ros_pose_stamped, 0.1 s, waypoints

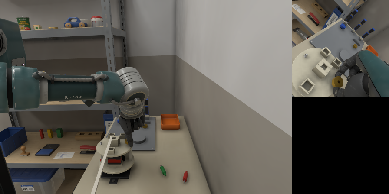R 468 -305 104, 1 -1 -100, 18 98 -1, 9, tips 11 29 124, 20 61 126, 7 44 70, -10 41 61, -22 41 56. Base. Camera 389 -794 397, 26 92 -30, 96 -29 -4
pose: {position: {x: 0.4680, y: -0.3047, z: 0.1040}, orientation: {x: 0.089, y: 0.996, z: -0.003, w: 0.004}}
gripper: {position: 0.0090}
thumb: {thumb_x: 0.0111, thumb_y: 0.0286, thumb_z: 0.1242}
index: {index_x: 0.0200, index_y: 0.0608, index_z: 0.1257}
middle: {middle_x: 0.0069, middle_y: 0.0443, middle_z: 0.0699}
ring: {ring_x: -0.0098, ring_y: 0.0415, ring_z: 0.0613}
little: {little_x: -0.0217, little_y: 0.0406, little_z: 0.0556}
base: {forward: 0.0000, left: 0.0000, turn_left: 0.000}

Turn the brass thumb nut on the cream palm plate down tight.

pose: {position: {x: 0.4673, y: -0.3050, z: 0.1051}, orientation: {x: 0.091, y: 0.996, z: 0.000, w: 0.005}}
gripper: {position: 0.0005}
thumb: {thumb_x: 0.0181, thumb_y: 0.0350, thumb_z: 0.1222}
index: {index_x: 0.0165, index_y: 0.0555, index_z: 0.1236}
middle: {middle_x: 0.0070, middle_y: 0.0443, middle_z: 0.0691}
ring: {ring_x: -0.0099, ring_y: 0.0415, ring_z: 0.0610}
little: {little_x: -0.0212, little_y: 0.0407, little_z: 0.0551}
base: {forward: 0.0001, left: 0.0003, turn_left: -0.001}
